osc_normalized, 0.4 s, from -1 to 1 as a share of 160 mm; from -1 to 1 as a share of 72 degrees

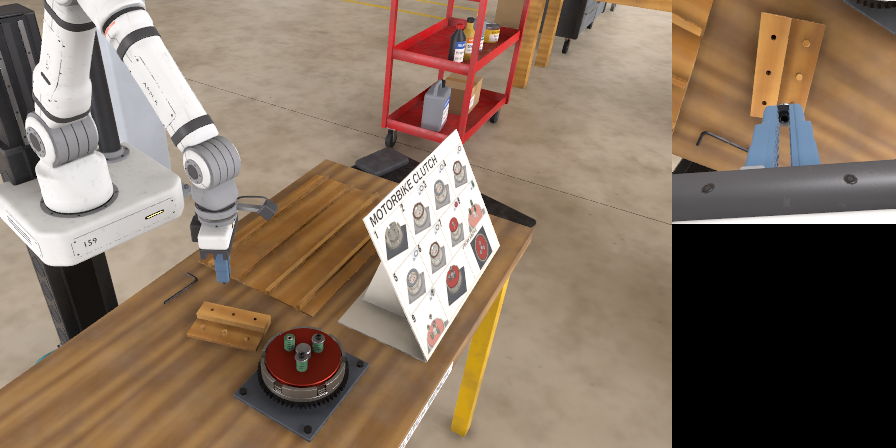R 540 42 145, -1 0 -100, 69 -72 -1, 8. Base. Camera 1215 -395 803, -56 60 -57, 72 69 3

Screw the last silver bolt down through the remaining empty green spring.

[0.309, 0.016, 0.002, 0.006, -0.006, 0.545, 0.99, 0.000, 0.000, 0.000]
